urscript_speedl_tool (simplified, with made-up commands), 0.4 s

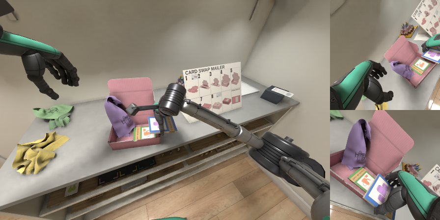R -18 354 320, 0 100 1, -26 -1 97, 83, tips 15 -1 126, 21 97 126, 4 97 126, -13 91 122, -28 93 108. L -273 156 266, -1 100 0, -10 0 -99, 51, tips 15 -14 124, 21 -80 125, 4 -81 125, -13 -81 122, -28 -83 109. Base. Head -6 33. Camera 491, 1 66 75, 100 -1 0

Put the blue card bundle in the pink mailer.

right: speedl(in_tool([0.187, 0.064, 0.028, -0.01, -0.01, 0.02]), a=5)
right: rq_move(74)
right: set_thumb([0.000, 0.000, 0.000])
right: set_index([0.000, 0.000, 0.000])
right: set_middle([0.000, 0.000, 0.000])
right: set_ring([0.000, 0.000, 0.000])
right: set_little([0.000, 0.000, 0.000])
left: speedl(in_tool([0.000, 0.000, 0.000, 0.00, 0.00, 0.00]), a=5)
left: rq_move(118)
left: set_thumb([0.000, 0.000, 0.000])
left: set_index([0.000, 0.000, 0.000])
left: set_middle([0.000, 0.000, 0.000])
left: set_ring([0.000, 0.000, 0.000])
left: set_little([0.000, 0.000, 0.000])
set_base([0.000, 0.000, 0.000])
set_head([0.00, 0.00])
